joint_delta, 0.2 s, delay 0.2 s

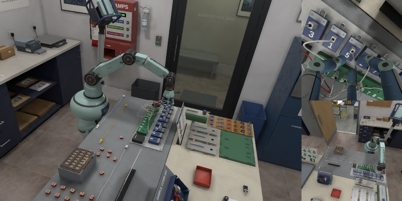R joints -6 44 68 -1 63 92, 624 61 1013, 2 0 -100, 7 -100 0, 27, tips 0 -21 147, 19 11 147, -19 11 147. Torso joints 315. Base. Camera 877 -1500 2023, -21 82 -53, 95 29 8

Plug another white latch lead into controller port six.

R522475465508566210499t500501500i500500500m501500500 B500500500
